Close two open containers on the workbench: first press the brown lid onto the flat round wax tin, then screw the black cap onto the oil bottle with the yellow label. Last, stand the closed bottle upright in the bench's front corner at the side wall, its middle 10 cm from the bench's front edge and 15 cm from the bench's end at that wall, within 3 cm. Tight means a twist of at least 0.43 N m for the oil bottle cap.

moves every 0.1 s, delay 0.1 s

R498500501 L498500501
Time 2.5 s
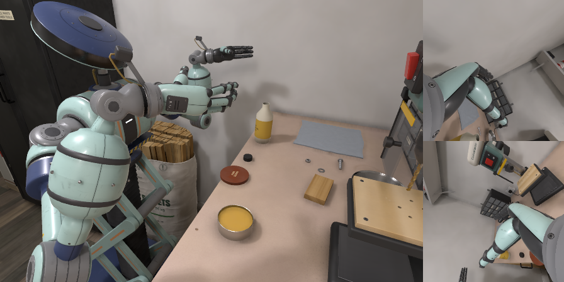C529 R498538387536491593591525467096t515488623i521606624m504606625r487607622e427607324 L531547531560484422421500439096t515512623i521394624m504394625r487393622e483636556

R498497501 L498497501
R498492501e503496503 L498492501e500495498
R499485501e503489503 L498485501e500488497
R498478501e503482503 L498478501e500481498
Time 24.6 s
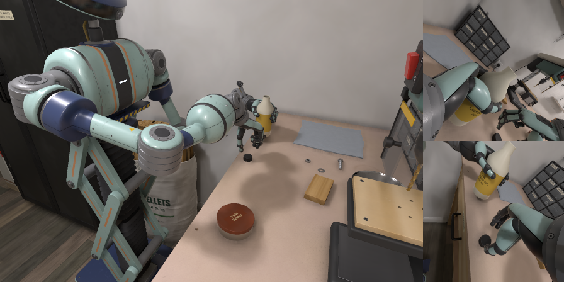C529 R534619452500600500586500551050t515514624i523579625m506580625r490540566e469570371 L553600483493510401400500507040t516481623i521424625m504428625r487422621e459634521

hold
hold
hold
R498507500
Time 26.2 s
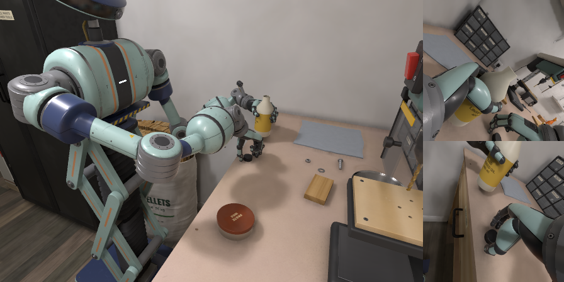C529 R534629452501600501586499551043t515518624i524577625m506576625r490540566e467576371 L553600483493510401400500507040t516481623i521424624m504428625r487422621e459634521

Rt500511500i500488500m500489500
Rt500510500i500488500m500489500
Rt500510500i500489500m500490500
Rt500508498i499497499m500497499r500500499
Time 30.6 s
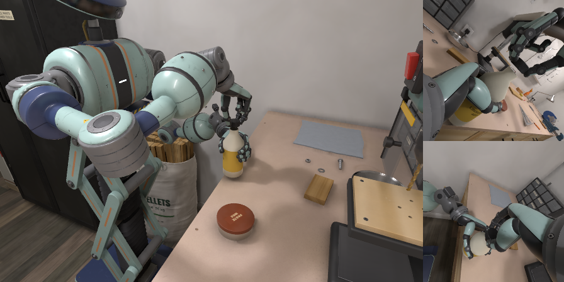C529 R517582426500600500579500561025t515527624i524567625m506568625r490543555e456552344 L515603419468509406405502533040t516481624i521424624m504428625r487422621e447637519

R499507500
R499506501
R498506501
R498506501
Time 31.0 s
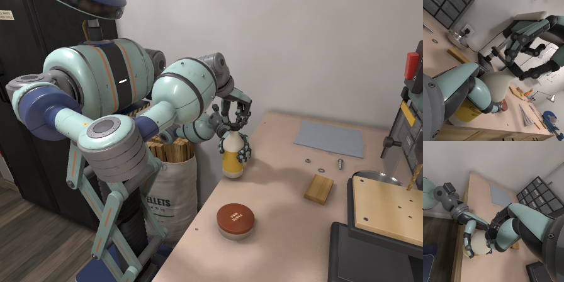C529 R517585426500600500579500561025t515527624i524567625m506567625r490543555e455553344 L515604419468509406405502533040t515481623i521424624m504428625r487422621e447637519

R498506500 L498496501500500499500
L498496501
hold
hold
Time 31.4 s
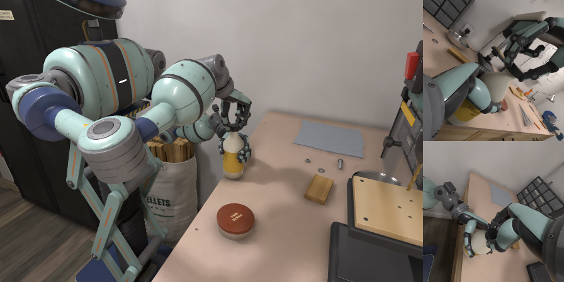C529 R517585426500600500579500561025t515527624i524567625m506567625r490543555e455554344 L515604419468509406406502533040t513481623i521424624m504428625r487422621e447637519

R498505501500519500500e506523509
R498504501500538499500e513534520
R498504502501534499500e512528520
R499503502500517499500t506529490i498487496e505514509 Lt508473494i500517497m500510496
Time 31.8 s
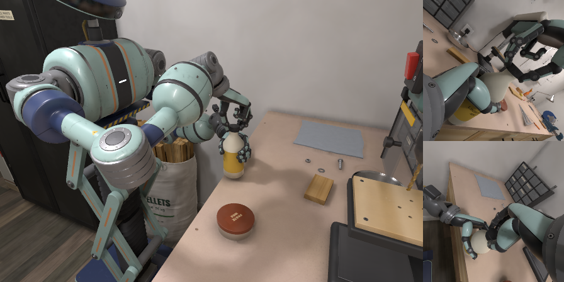C529 R517586426500600500596500529025t512526624i524566625m506567625r490543555e459562349 L515603419467508406406502533040t515481623i521424624m504428625r488423621e447637519

hold
Rt506530489i498488496
Lt503473494i500516498r500505499
R497500502500511500500
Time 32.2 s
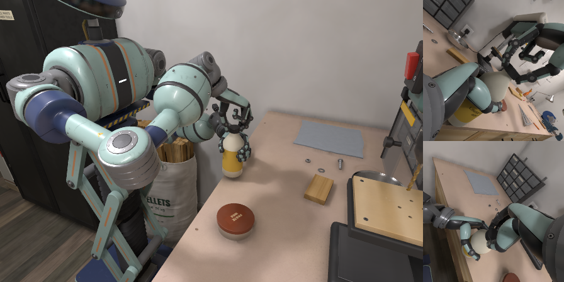C529 R517586426501600500597499525025t513526624i524566625m506567625r490543555e459562350 L515603419468508406406502533039t516481623i520424624m504428625r488423621e447636519

R497500502500527500500e510494514
R498499502500540500500e515480520
R498499503500546499500e518475528
R497499503500550499500t506530489e518464532 Le509498495
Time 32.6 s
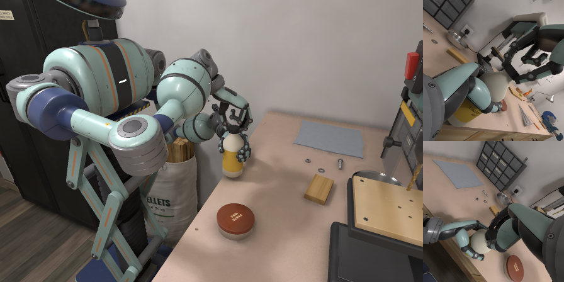C529 R517587426500600500595500467025t513526624i524566625m506567625r490543555e465555357 L515603419468508406405502533040t515481623i520424624m504428625r487423621e447637519

R497497502500552499500e515451536
R497499501500553499500e511449540
R498498502500555498500e508452545
R498497502500554498500e505459547
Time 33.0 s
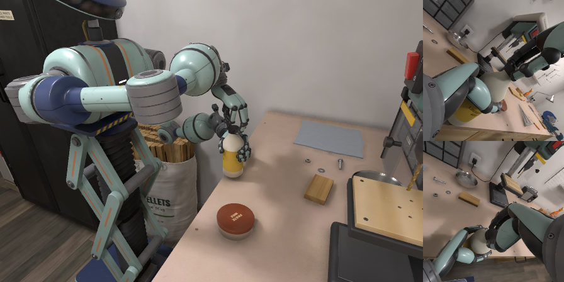C529 R517587426500600500554500416025t515527624i524567625m506567625r490543555e469534374 L515603420468508406405503532040t515481623i520424624m504428625r487423621e447637519

R497496501500554498500e505477543
R497497501501554499500e504489539
R497497501501554499500
R497497502500554499500
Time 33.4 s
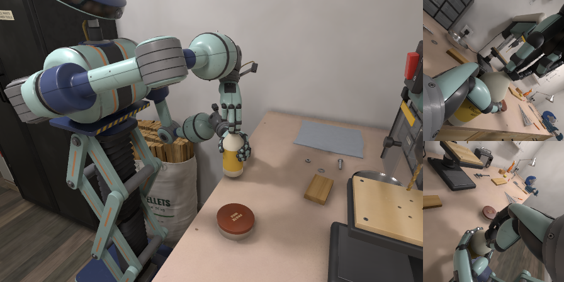C529 R517587426500600500469500405025t516527624i524567625m506567625r490543555e470525390 L515603419468508406405503533040t515481623i521424624m504428625r487423621e447637519

R497497502500553499500i498485496
R496497502501553498500
R496497501501552498500
R496498501501553499500
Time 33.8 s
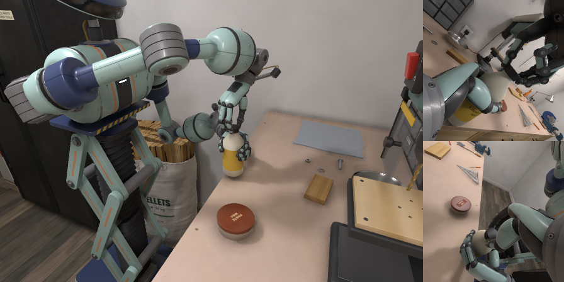C529 R517587426501600499411500454025t517527624i525567626m507567625r490543555e470523398 L515602420468508406405503532040t515481623i521424624m504428625r488423621e447637519

R496499501501553499500e508527488
R496499501501552499500e509535472
R495500499502552499500t500529489i497485495e507536460
R496501499502553499500e501532456
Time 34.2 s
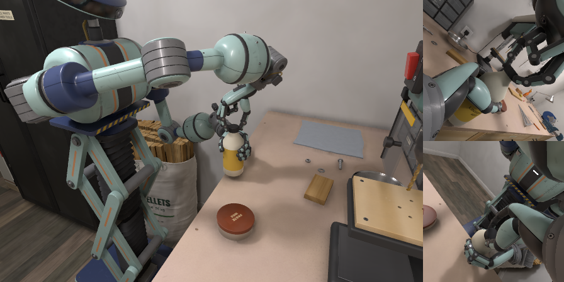C529 R517587426501600499404501529025t517526624i525567625m507567625r490543555e472531386 L515603420468508406405504532039t515481623i521425624m504428624r488423621e447637519

R496500500501554499500e496525455
R497499501501551499500e490512458
R497498502501546499500
R497498502501533499500
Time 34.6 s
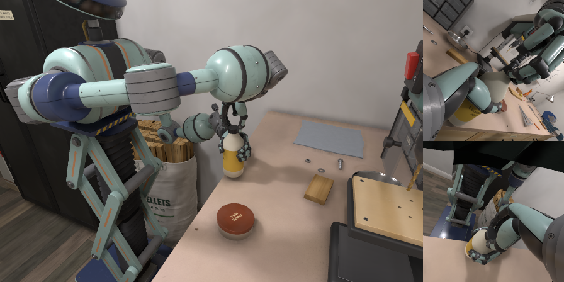C529 R517587426500600499445500584025t511525624i525564625m507567625r490543555e466534365 L515603420468508406406503533039t515481623i521425624m504428624r488423621e447637519

R497498502501516499500t507531490i497489497
Rt511531490
hold
R499499501500500500500t513533488
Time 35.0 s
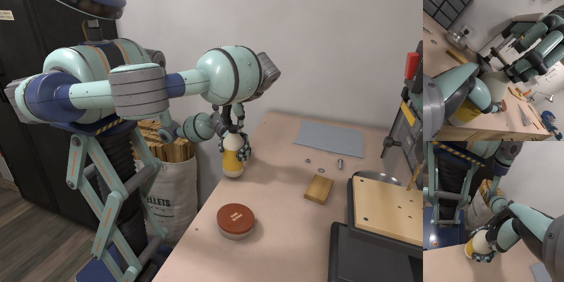C529 R517587426500600500452500587025t509525624i524564625m507567625r490543555e464534361 L515603420467508406406503533039t515481623i520424624m504428624r488423621e448637519

R498498501
hold
R498498501500507499500t513532488
R498499502500519499500
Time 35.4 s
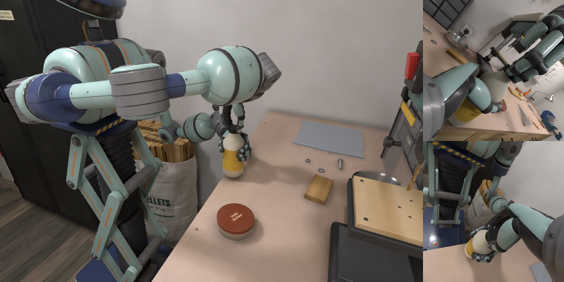C529 R517587426500600500458500591025t510525624i524564625m507567625r490543555e464534360 L515603420467508406406503533039t515481623i520424624m504429624r488423621e448637519

R498499501500528499500t514532488
R498499500500532499500
R499498500500526499500t514532488m498483493
R499498501500514499500
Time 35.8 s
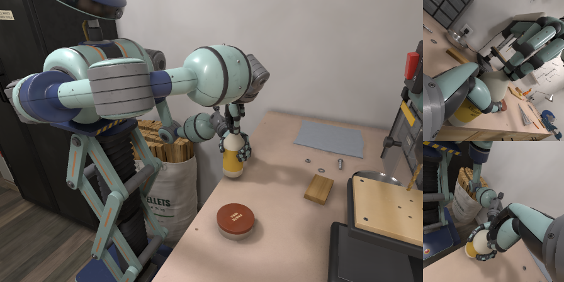C529 R516587426500600500491500600025t511526624i524563625m507569625r490543555e458529352 L515603419467508406406502534038t516480623i520424624m504430624r487424621e448637519

hold
hold
Lt502475495i501516498m500506498r499505499
R499499500500508499500t515532488m499481492
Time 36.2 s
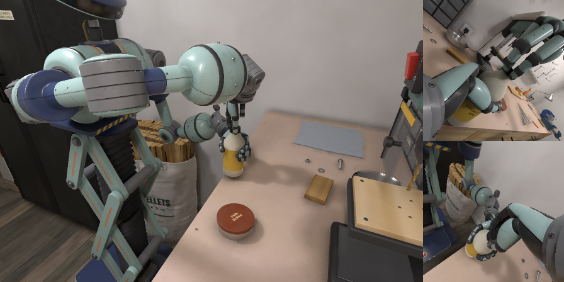C529 R517587426500600500494500600025t512526624i524563625m506569625r490543555e457529352 L515603419466508406406502534037t516480623i521424624m504431624r487425621e448637519

R499499500500521499500
R499498500500524499500
R500498499499514499500t509529489
R501499498499505499500t493515493i499492497m500485495 Lt498477495
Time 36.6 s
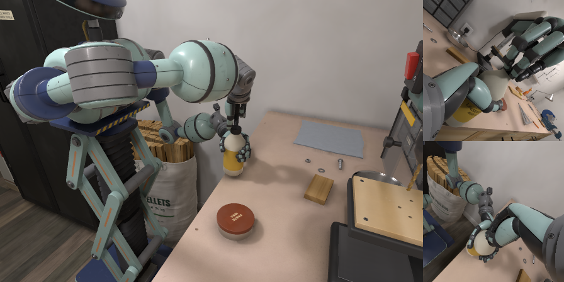C529 R516586427500600501518499598000t527550616i522558623m506557621r490543555e454523349 L515603419466509406406501534036t517478623i521422624m504432623r486428620e448637519

Rt491506498i499490497m500493499
Rt492504499i500491497
R498497498t494500501i500493498m500498500r500500501
R498492498t492486505i501504500m500509502r500499505
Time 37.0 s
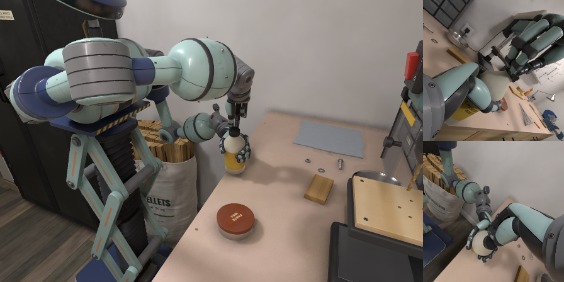C529 R517586427500600501519499598000t525551617i523558624m506554621r490543556e453523349 L515603419467510406406501533035t515478623i521422624m504433623r486428620e448637519

R498487499t491472507i501514502m500521504r500498508
R498485499t492471506i501514501r500500507
R498488500499488501500t495473504i501516501m500516502r500499505
R498494501499467501500t498486501i500509500r500499504 Lt504477495r501503500
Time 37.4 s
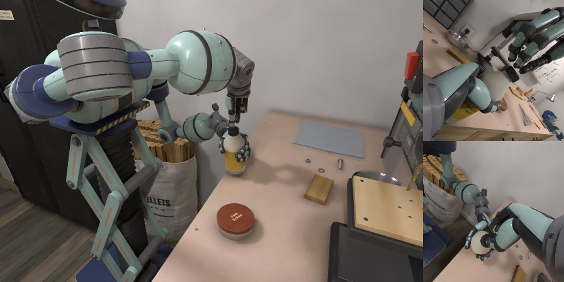C529 R517580426500600500508500600041t516519624i524575625m506576625r490541564e453522350 L515603419468509406406502533035t513478623i522423624m504433623r486427620e448637519

R498499501499451501500
R498500501500445502500
R497499502500457502500
R496499503500478501500
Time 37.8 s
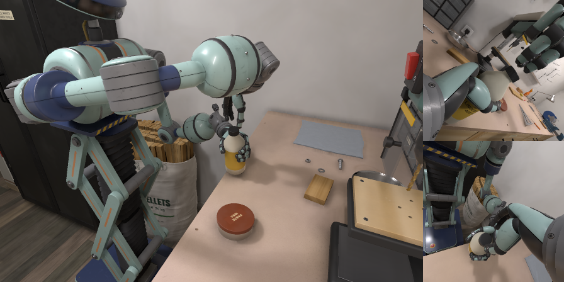C529 R517580426500600501446499584048t515515624i524578625m506578625r490540566e464532362 L515603419468509406405502533035t514478623i522423624m504433623r487428621e447637519

hold
hold
hold
Lt505477495i499518497m500503499
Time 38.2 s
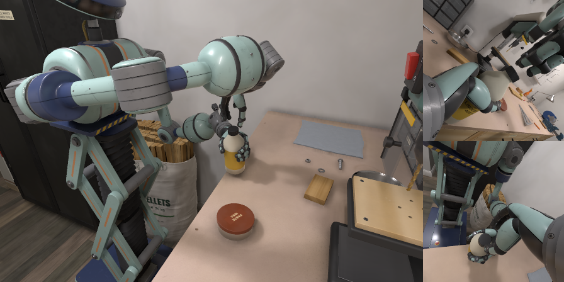C529 R516580426500600501444500583048t515515624i524578625m506578625r490540566e465532364 L515603419468509406406502533035t514478623i522423624m504433623r487428621e447637519

hold
R499500501
R498500500
hold
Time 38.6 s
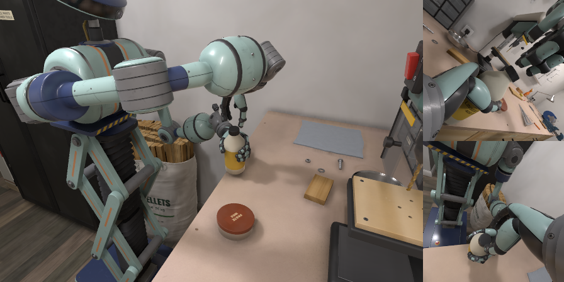C529 R517581426500600500444500583048t515515624i524578625m506578625r490540566e465532364 L515603419468509406406502533035t515478623i522424624m504433623r487428621e447637519

hold
hold
L499499500498500501500
L499498499495500502500
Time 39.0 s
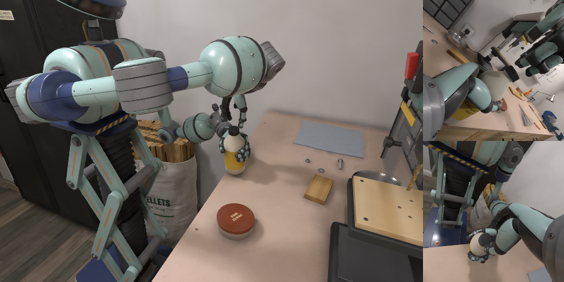C529 R517581426500600500444500583048t515515624i524578625m506578625r490540566e465532364 L515603419468508406405502533035t515478623i522424624m504433623r487428621e447637519

R497501501 L498498498492500503500
R497502501 L497498497490500504500e504500496
R498506500 L497498497490501504500e508499500
R498508500 L498499498493500503500e510498501
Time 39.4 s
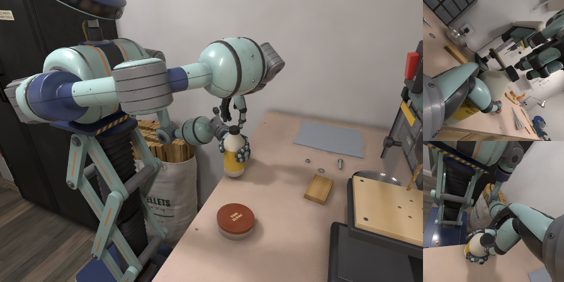C529 R517582426500600500444500583048t515515624i524578625m506578625r490540566e465533364 L515602418467493406406502533035t515478623i522424624m504433623r487428621e446637519

R498511501 L499499499496500502500
R498510501
R498509501
R498505501
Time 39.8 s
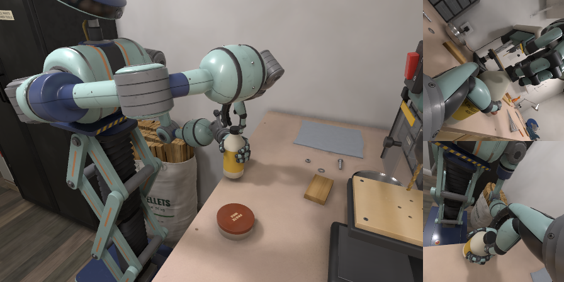C529 R517586426500600500444500583048t515515624i524578625m506578625r490540566e466535364 L515602418467489406406501533035t515478623i522424624m504433623r487428621e446637520

hold
hold
hold
R497499500
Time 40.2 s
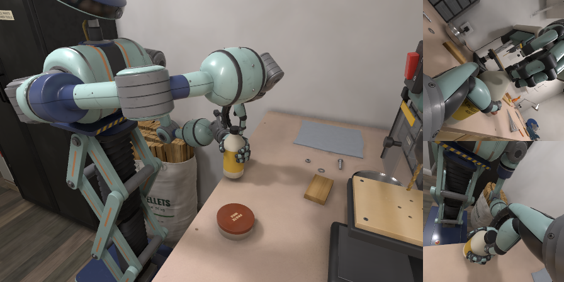C529 R517587426500600500444500583048t515515624i524578625m506578625r490540566e466535364 L515602418467489406406501533035t515478623i522424624m504433623r487428621e446637520

Rt500502500i500499500m500498500
R499499499t500506500i500495500m500495500 L498499501
R500499498t500509500i500492500m500491500
Rt500511500i500489500m500490500
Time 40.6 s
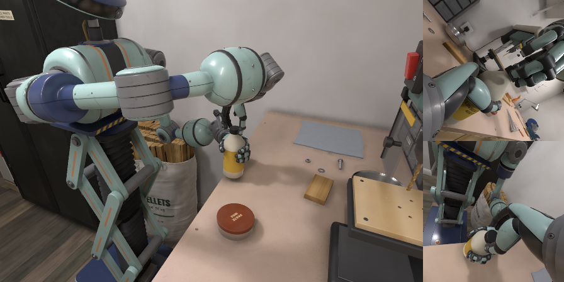C529 R517587425500600500444500583038t515520624i524573625m506573625r490540566e466535363 L515602418467489406406501533035t515478623i522424624m504433623r487428621e446637520

Rt500510500i500489500m500489500
R498499500t500501500i500499500m500500499
Rt501511497i499498499m500496498r500500498
Rt502523492i498493497m500491495r500500497
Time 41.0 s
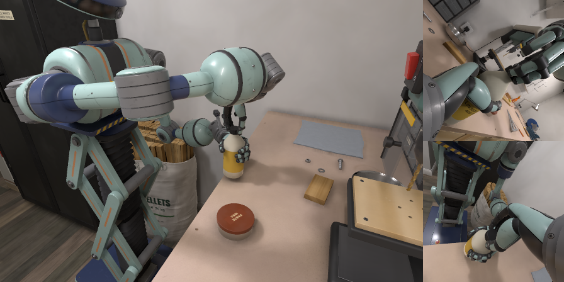C529 R518587425500600500444500583028t515525624i523567625m506569625r490540566e466535363 L515602418467489406405501533035t515478623i522424624m504433623r487428621e446637520

Rt503528490i498488496m500487495
Rr500500497
Rt503528490i499485495m499484494r500500497 Lm500502500r501504499
Ri499485496
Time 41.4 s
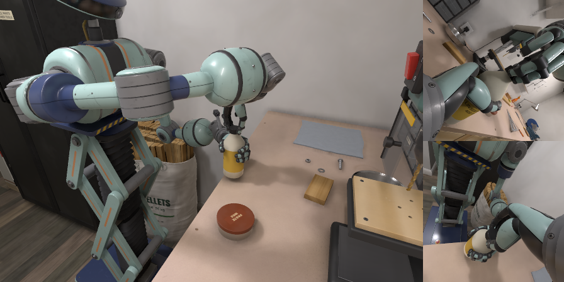C529 R518587425500600500444500583026t515526624i523567625m506568625r490540562e466535363 L515602418467489406405501533035t515478623i522424624m504433624r487428621e446637520

Rt502528490r500500497
Ri498487496
Rr500501497
hold
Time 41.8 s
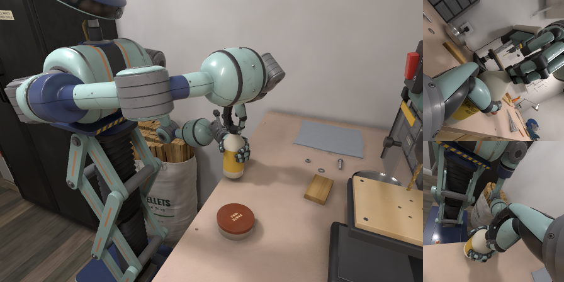C529 R518587425500600500444500583025t515526624i524566625m505567625r490541558e466535363 L515602418467489406405501533035t515478623i522424624m504433624r488428620e446637520

hold
R497498501r500501498
R496498501
hold
hold
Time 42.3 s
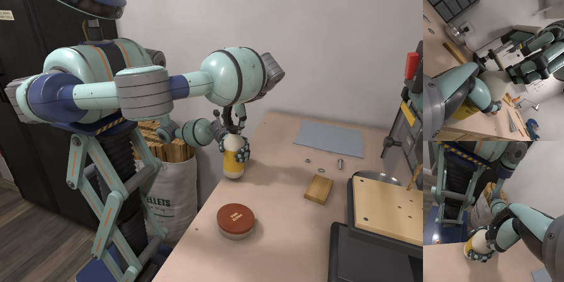C529 R517587425500600500444500583025t515526624i524566625m505567625r490542556e466535363 L515602418468489406405501533035t515479623i522424624m504433624r488428620e446637520

hold
R498499501500515499500
R498499501500531499500
R498499499500538499500
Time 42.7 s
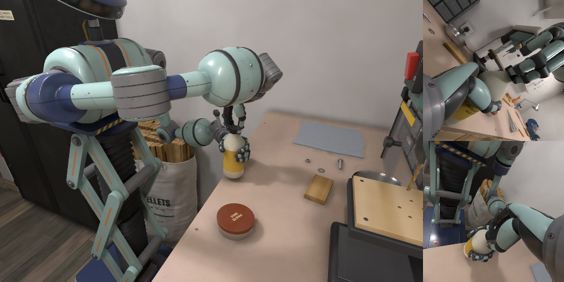C529 R517587425500600500469500595025t509526623i524564624m506568625r490542556e463533358 L515602418467489406406501533035t516478623i522424624m504433624r488429620e446637520

R498499499501536499500t508529490m500484494r500501499
R498498500501524499500t513528490m500483493
Rt517528491m499482493
hold
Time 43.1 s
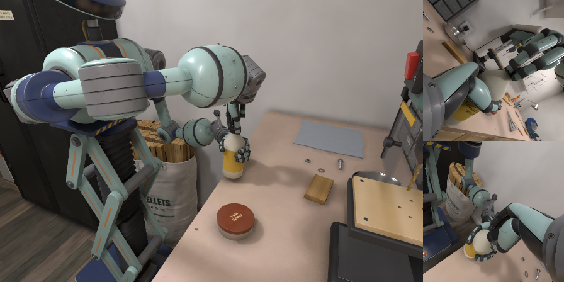C529 R517587425500600500496500600024t507527623i524562624m507569625r490543555e457529351 L515602418466489406406501534035t517478623i521424624m504433624r488429620e446637520

Rt516529490i498492498m498481493 Lt500477495i499518498m501502499r500503500
R499499500500502500500
R499499500500510500500
R499499500500516499500
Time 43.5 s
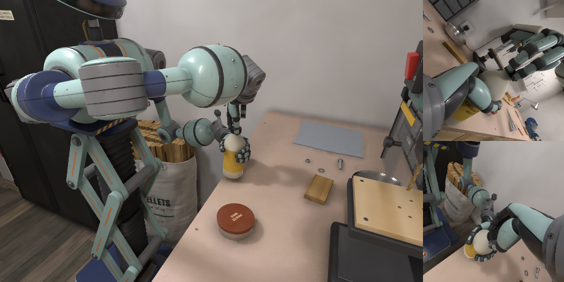C529 R517587425499600500501500600024t510527623i524562624m507570626r490543555e457529351 L515602418466489407406500534035t516478623i521423624m505433624r487428621e446637520

R499499500500513499500t515529490i498491497m498480492
hold
Rt503524491i498491497m499475490
Rt494513495i499493498m500485495 L497498501
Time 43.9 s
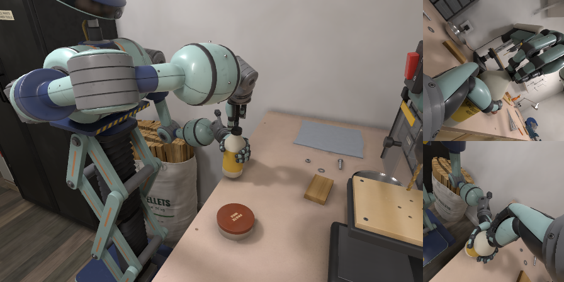C529 R516587426500600501511499599000t526548618i522557623m506559623r490543555e455527349 L515602417466489406406500534035t518478623i520422624m505433624r488431621e447637520

R501497498t496508497
R500492498t494499500i500498499m499499499r500499503 Lt498478495m500501499r500502500
R500487498t492481505i501511502m500512502r500497506
R500484498t491471506i501518502m501520502r500498506
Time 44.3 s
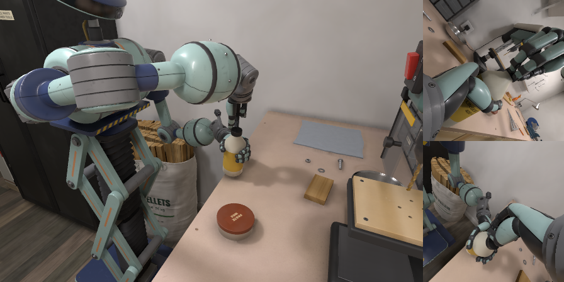C529 R517584426500600501512499599000t524547618i523560624m506559623r490542558e454525349 L515602417467490406406500533035t517478623i520422624m505433623r488431621e447637520

R500485499499497499500t491468506i501518502m501519503r500499506
R498491501499478500500t496479502i500512500m500512501r500500506
R498496501499457501500i500505500
R498500501500446502500t499497500
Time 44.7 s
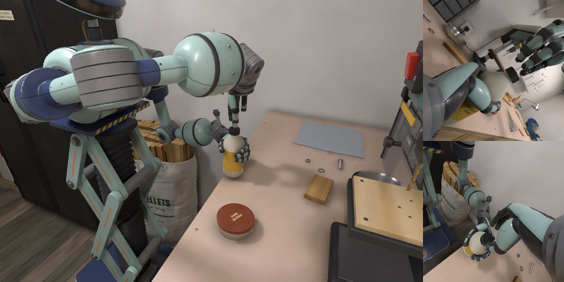C529 R517580425501600500473500596048t515515624i523578625m506578625r490540566e459528354 L515602418467489406406501533035t514479623i520423624m505433623r488430621e446637520

R498500502500448502500
R496499503500465501500 Lt503477495i500518497m500501500
hold
hold
